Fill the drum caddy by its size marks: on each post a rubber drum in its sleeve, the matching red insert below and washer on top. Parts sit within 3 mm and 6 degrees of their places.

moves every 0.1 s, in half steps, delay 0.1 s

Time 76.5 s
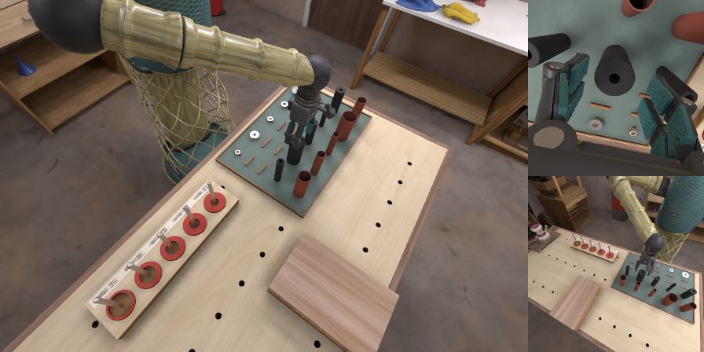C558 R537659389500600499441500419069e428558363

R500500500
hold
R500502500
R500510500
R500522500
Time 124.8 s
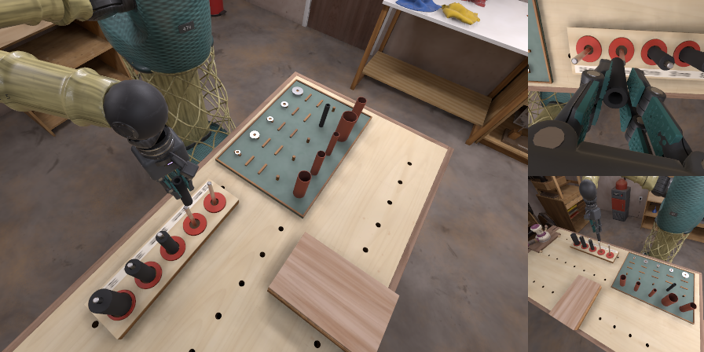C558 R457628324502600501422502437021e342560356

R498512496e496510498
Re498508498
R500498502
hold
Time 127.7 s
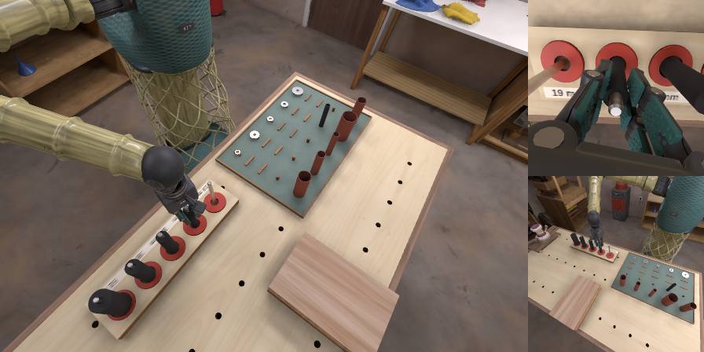C558 R456666323501600500422501437021e344573351

hold
hold
hold
R502492502
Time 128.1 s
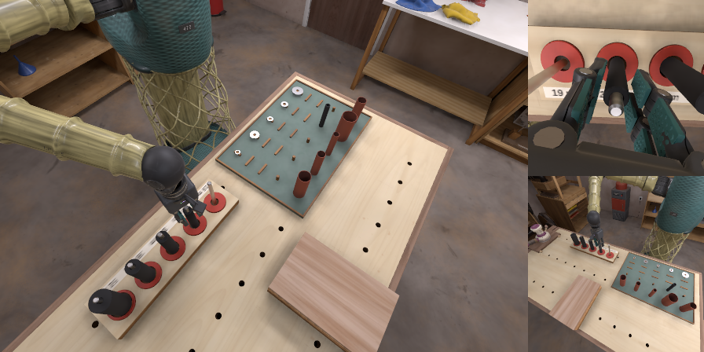C558 R456666323501600500422501437032e344573351

R502480500e496502500
R502460500
R500434502
R511426513
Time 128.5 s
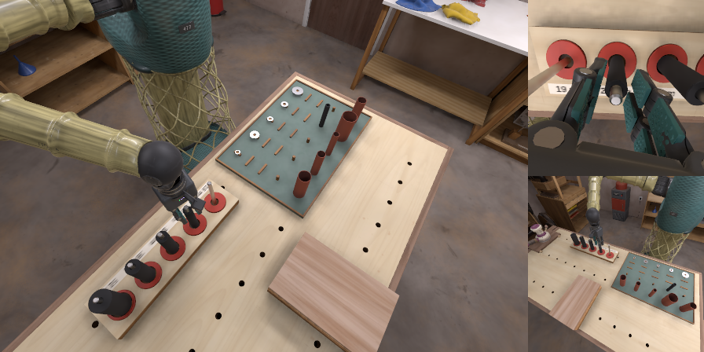C558 R456660323501600501422501437032e343573352

R534436533500498500500
R556460552500496502506e540478496
R569484563500496502500e555484492
R576500570500496500500e565484491
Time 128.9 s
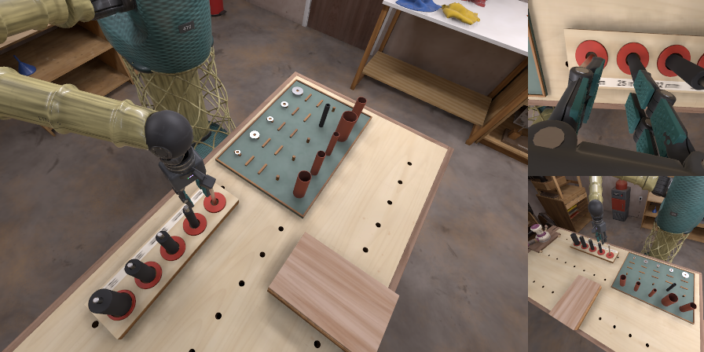C558 R465648332501600500423501436038e347566352

R576502572500494500500e570484493
R576502574500494500500e574484494
R576502572500496500500e574486496
R578502574500496500500e578488498
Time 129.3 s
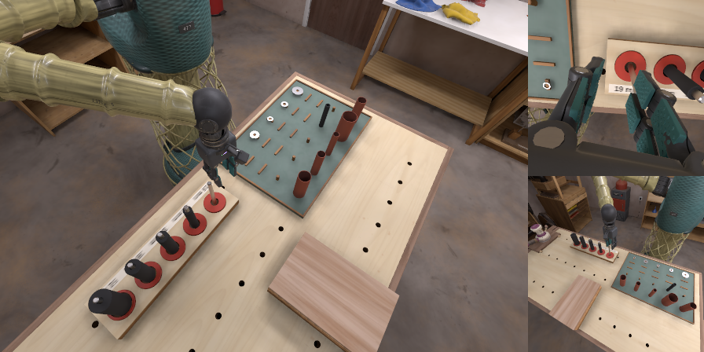C558 R481649348500600500426500433038e362562351

R576502574500494498500
R576502572500494498500
R576502572502496500500e585490507
R576502574502496500500e585496509
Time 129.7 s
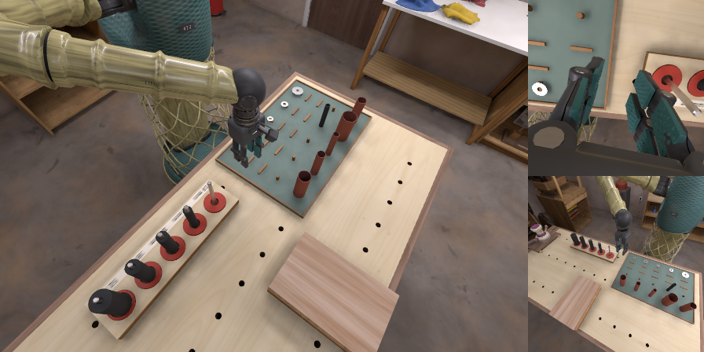C558 R498649364501600500428500430038e381559351

R576504572500496500500e588496513
R576502572500494498500e586494517
R574500573500494498500e585496519
R574502573500496500500e587496523
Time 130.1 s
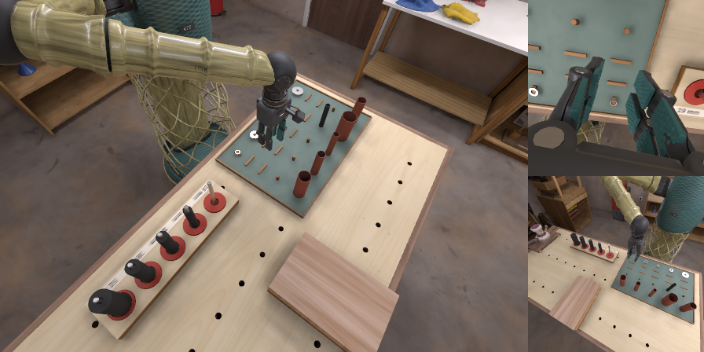C558 R515650380500600500431500427038e401557354

R576502572500496500500e589498527
R576504574500496498500e588504529
R576502572500496498500e584506531
R576500572500494498500e584506535
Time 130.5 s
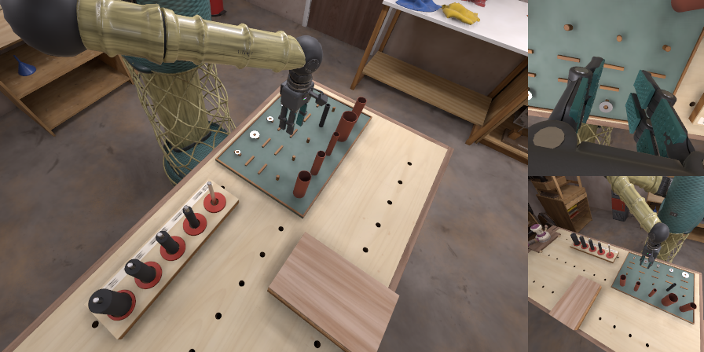C558 R532651396500600500433500426038e420557360

R576502572500494500500e585506539
R574504573500496500500e583508541
R576502572500496498500e581508546
R576502572500496498500e580510550
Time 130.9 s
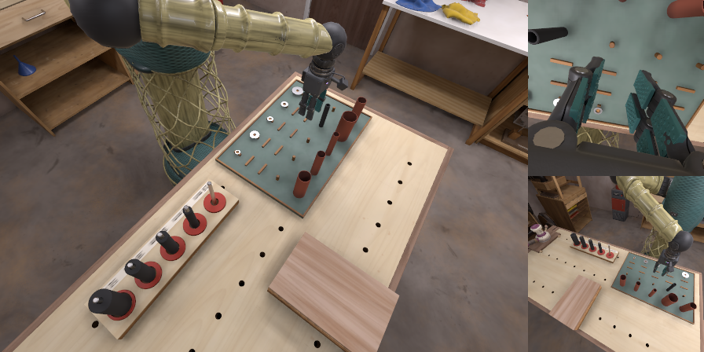C558 R549651412500600500436500423038e440559369

R574504573500496500500e578514552
R570512567500494498500e572516551
R558526556500494498500e561524542
R540534538
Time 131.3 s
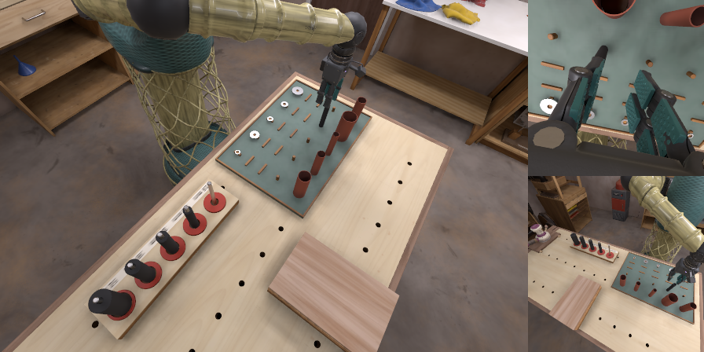C558 R565654427500600500439499421038e457562381

R518532518500498498500
R504522504
R500508500
hold
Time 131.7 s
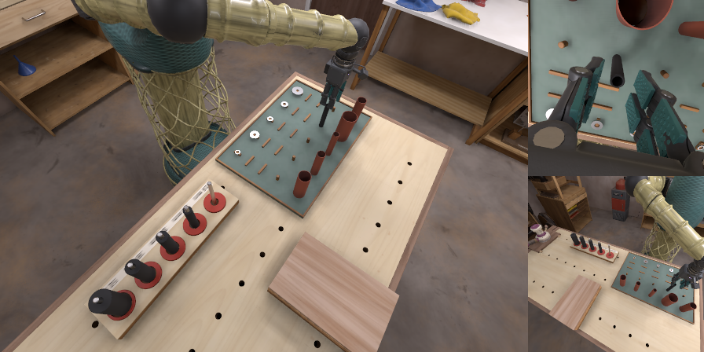C558 R569659431500600500440500420038e464566385

hold
hold
hold
R498500498
R498500496
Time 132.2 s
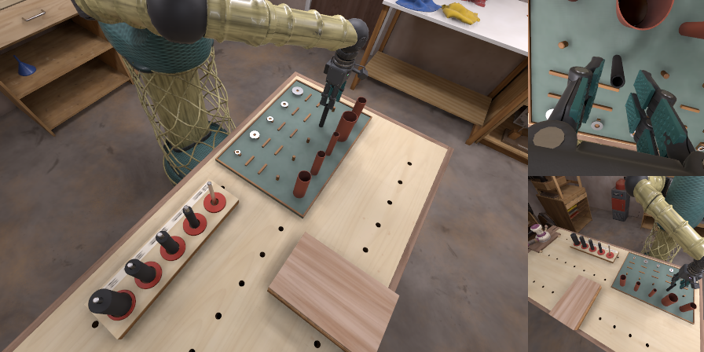C558 R569659431500600500440500420038e464566385

R498500496
hold
hold
hold
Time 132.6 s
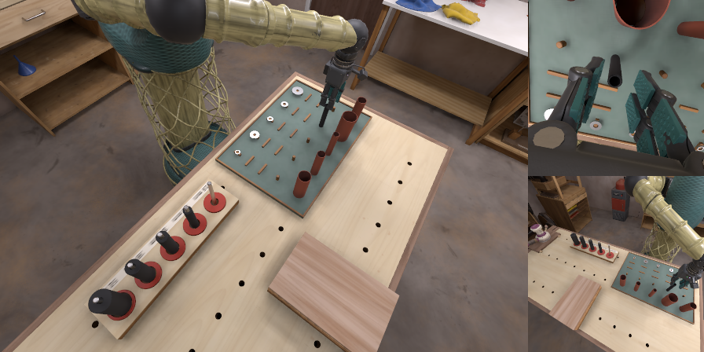C558 R569660430500600500440500420038e463566384

R498508502
R498520504500498500500
R498536504e506524497
R500544502
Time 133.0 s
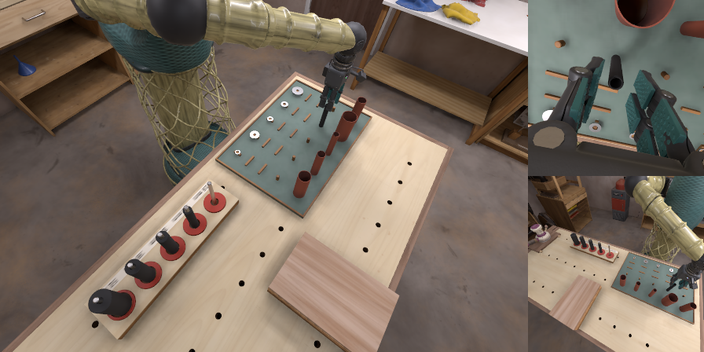C558 R568663431500600499441500419038e464567385

R500538500
R500524500
hold
hold
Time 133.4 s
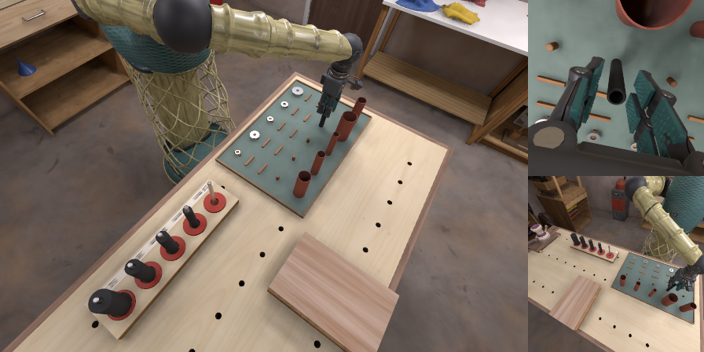C558 R568670431500600500441500419038e465571384

R500500500500500500469
hold
hold
hold
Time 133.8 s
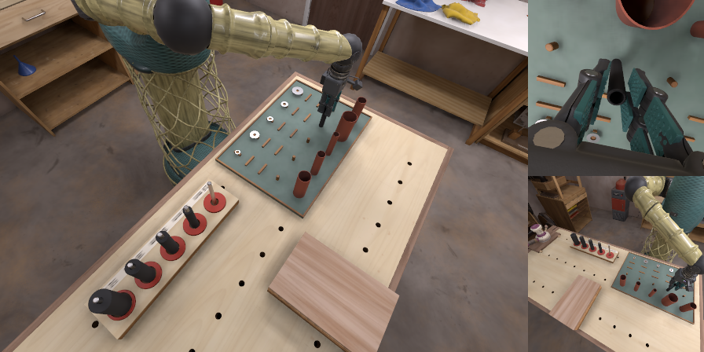C558 R568670431500600500441500419015e465571384

hold
hold
R500498500
R500490500
R500480500
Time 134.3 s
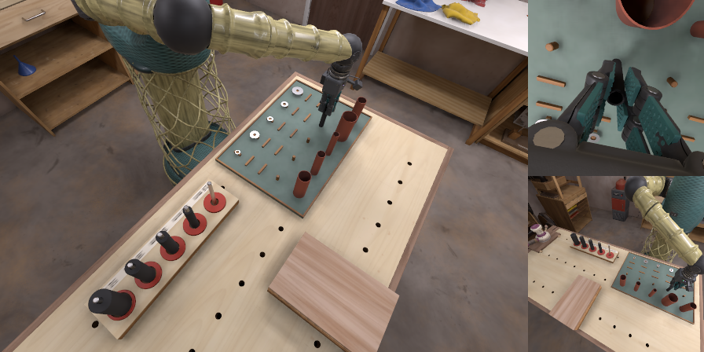C558 R568670431500600500441500419014e465571384

R500464500
R500454500e490482497
R498462502
R498476500
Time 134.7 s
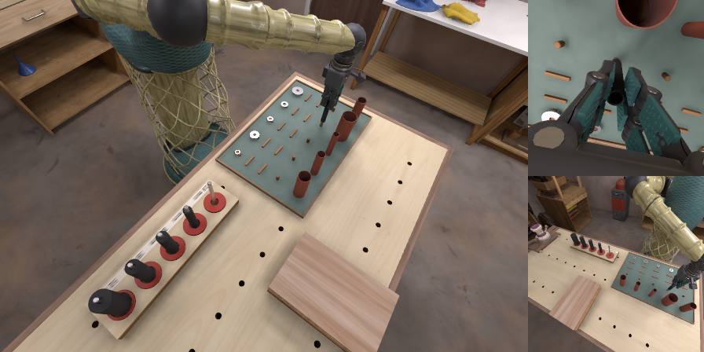C558 R568662431500600499441500419014e464568384

R500488500
hold
hold
hold
R493496493
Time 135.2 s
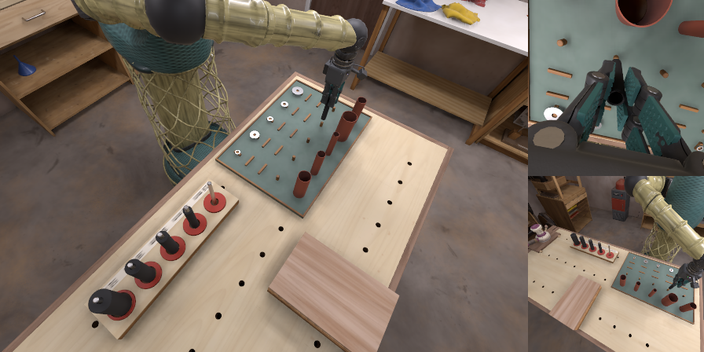C558 R568660431500600500441500419014e463566384

R482492484
R462486466
R445482452e443484456
R433478441e428484447
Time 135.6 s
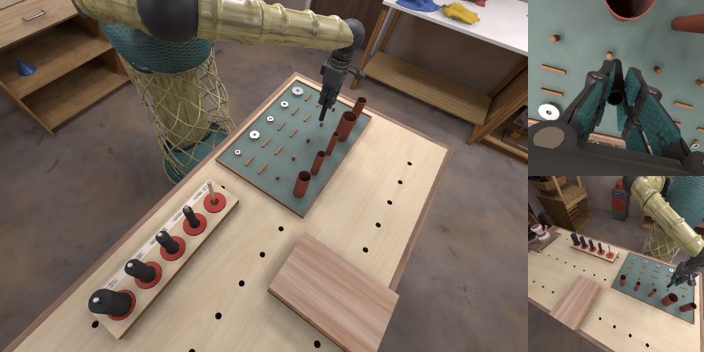C558 R564658427500600499441499419014e459564381

R429476435e422480450
R427474433e418480452
R427474433e417480457
R425474434e413482459
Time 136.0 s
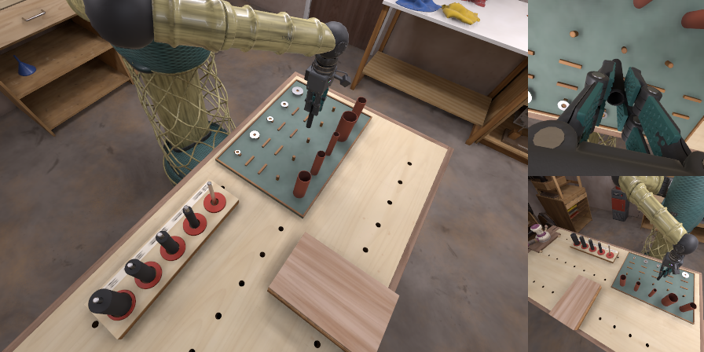C558 R549653413501600500441500419014e442560370

R424474432e414484463
R424474432e412486465
R424476432e412490469
R427474433e411490473
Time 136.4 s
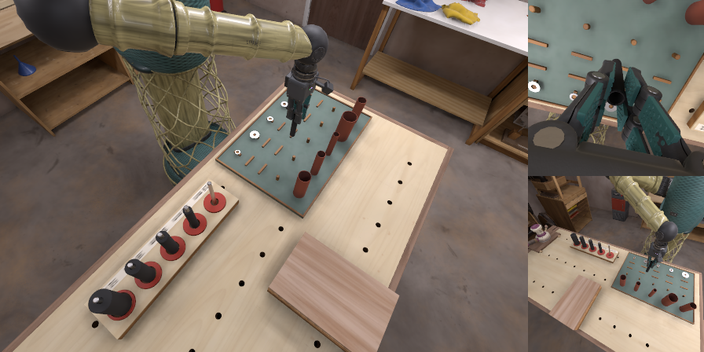C558 R532647398501600500441500419014e422556361

R427474433e411494475
R428474433
R428474431
R427476433500500502500e412498485
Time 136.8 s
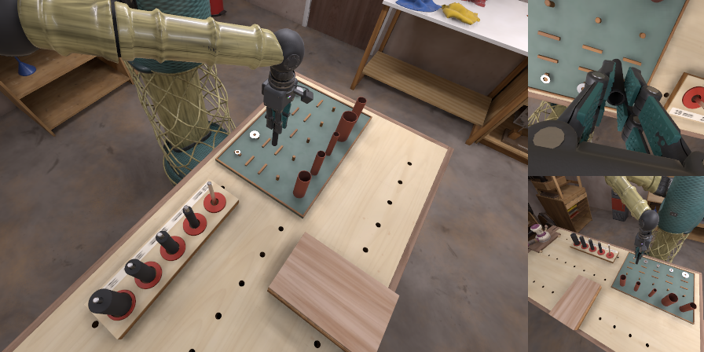C558 R515642383501600500441500419014e402554356

R427476435e412504487
R427474433e415504491
R427474433e415504495
R427474433e417504499
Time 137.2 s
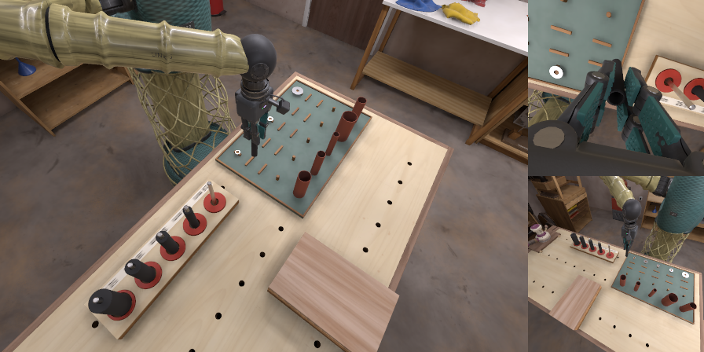C558 R499636368501600500441500419014e382555353

R429474435e422506500
R428474433e422508502
R429478435e426508506
R433482439e432512505
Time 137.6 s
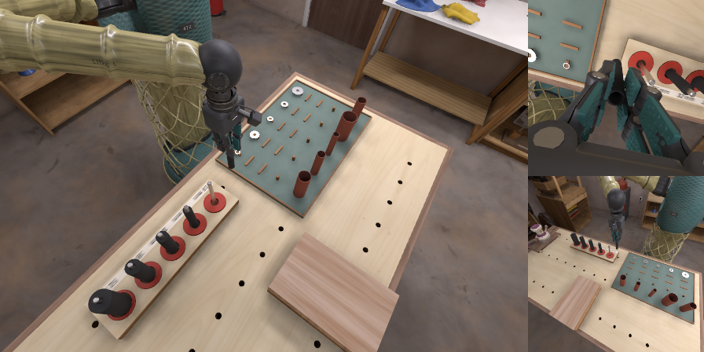C558 R482631353501600500441500419014e363556353

R442486448
R464502468
R485514488
R496512496500500502500
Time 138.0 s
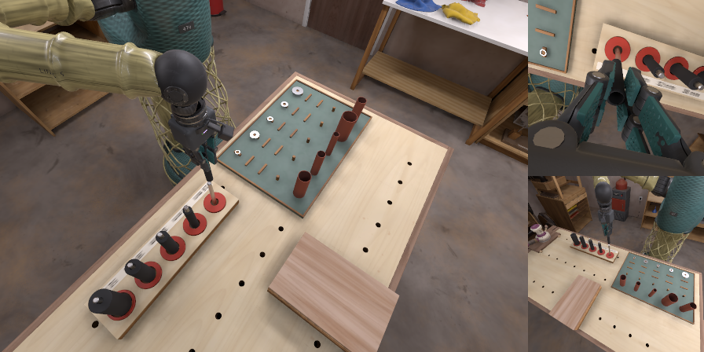C558 R470628342501600500441500419014e351559354

R500504500
hold
hold
hold
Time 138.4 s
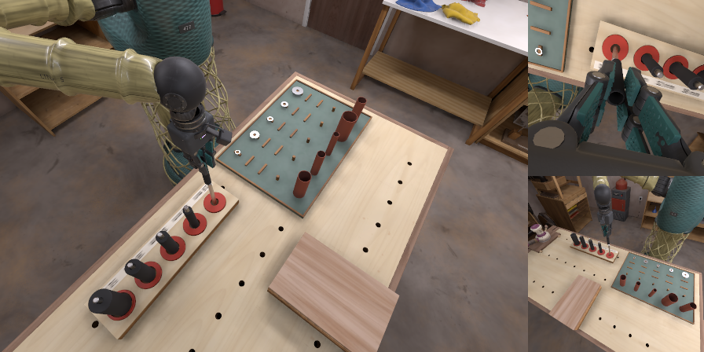C558 R469630341500600500441500419014e350559354

R504500504
R505498506
hold
hold
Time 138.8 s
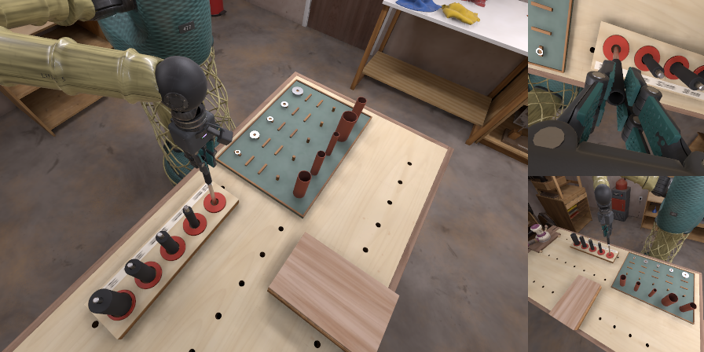C558 R470630342500600500441500419014e351559354

hold
R500506502
R500514502500500498500
R500516502
R500516502
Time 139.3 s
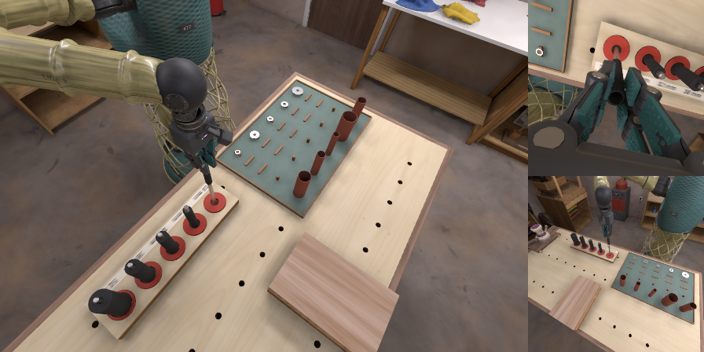C558 R470632342500600500441500419014e351560354

R500526502
R502544502e503518494
R502564502e505530489
R500578500e507532489
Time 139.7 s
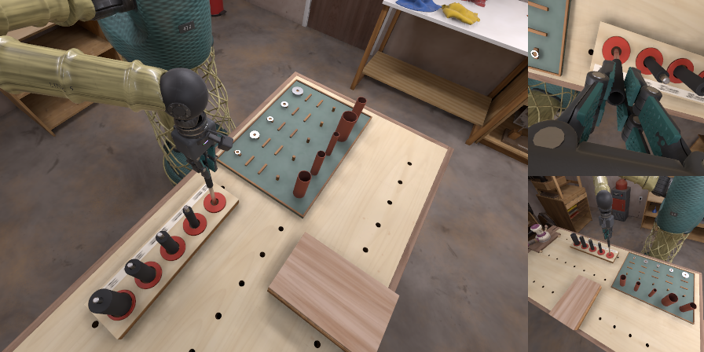C558 R470638342500600500441500419014e351562353

R500586502e507534489
R500586502e509532489
R500570502e509526491
R500558502e509524493
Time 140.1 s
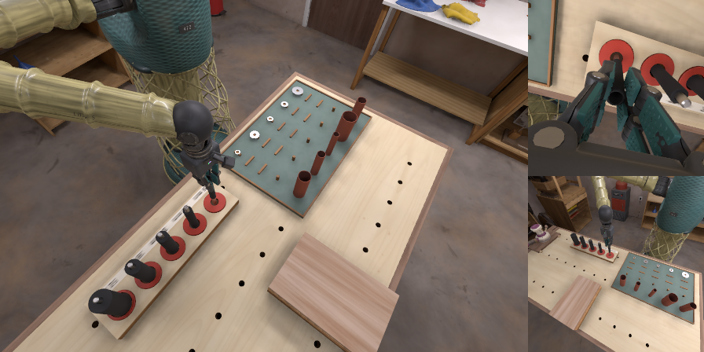C558 R470656342500600500441501419014e353569350

R500540502
R500522504
R500508502
hold
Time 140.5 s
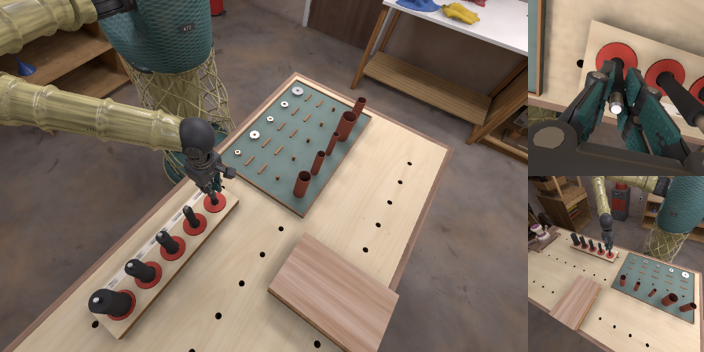C558 R470666342501600500441500419014e355572349

hold
hold
R500500502500500500511
hold
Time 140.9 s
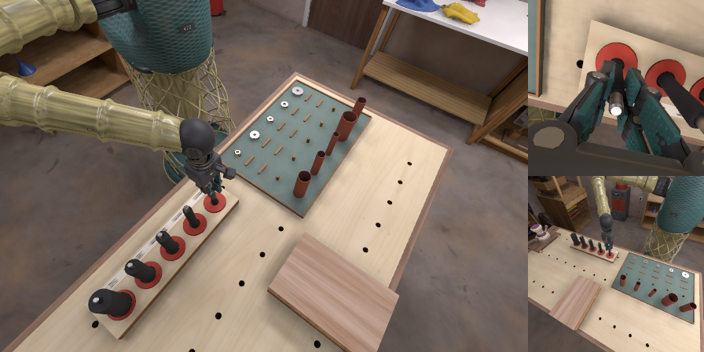C558 R470666342501600500441501419015e355573349

hold
hold
R500492502
R500480502
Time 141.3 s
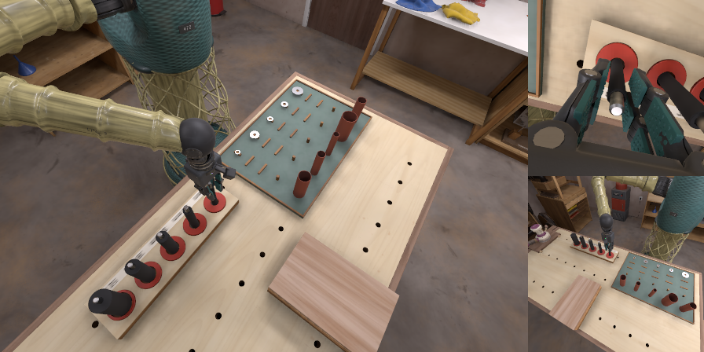C558 R470666342501600500441501419026e355573349

R502458500
R502432500e491476507
R517426510e505474506
R541442528e534472502
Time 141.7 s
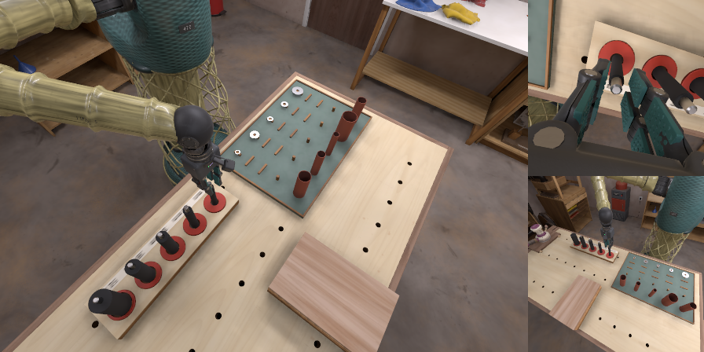C558 R470655342501600500441501419025e353569350

R567468543500500502540e564476497
R582492552500502502540e582482495
R589506557500502500540e592488496
R589508559500500500540e597490500
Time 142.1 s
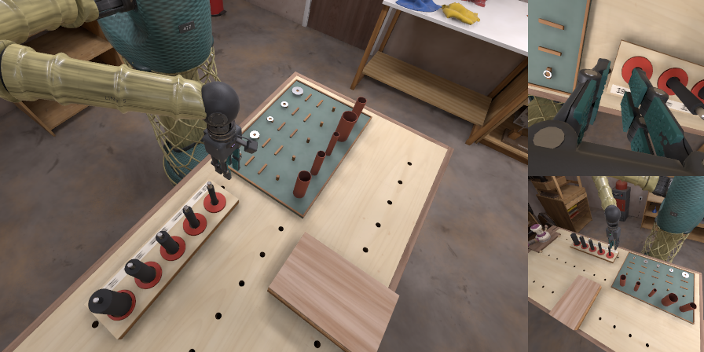C558 R485649352500600500440500420025e365564350

R589508559500498500540e597490504
R589508559500500498540e593496506
R591508559500500498540e593500508
R589508559500500500519e596502512
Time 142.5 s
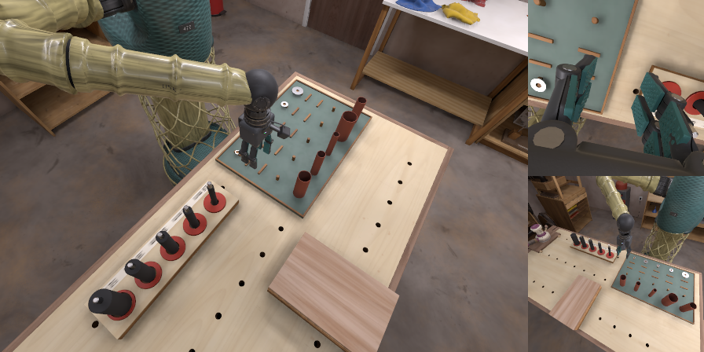C558 R505651365500600500441500420065e387562351

R589508559e592502516
R589510559500500498500e593504520
R589510557e593504524
R589508557e592506528
